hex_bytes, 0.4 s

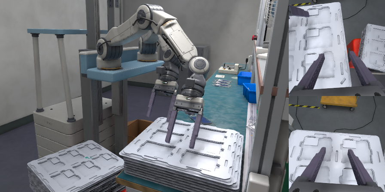R 108 307 590, -28 77 -58, -90 0 44, 60. L 59 306 779, -24 83 -51, -90 0 43, 68. Camera 1153, 1 28 96, 100 -2 0

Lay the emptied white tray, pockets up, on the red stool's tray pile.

80380080980080080040D8028108107F77FF80427F
